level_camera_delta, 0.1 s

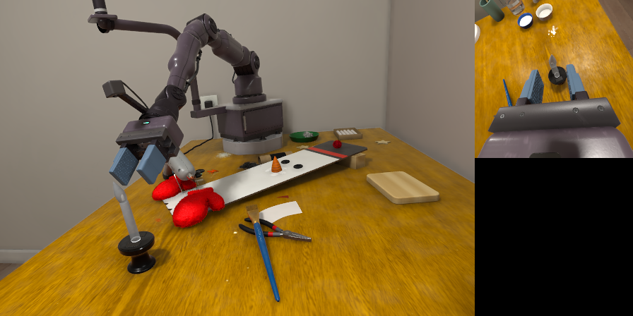R -179 129 421, -23 53 -82, -95 7 31, 42. Camera 1023, -3 28 96, 99 10 0

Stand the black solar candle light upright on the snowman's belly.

R499504493499500500500
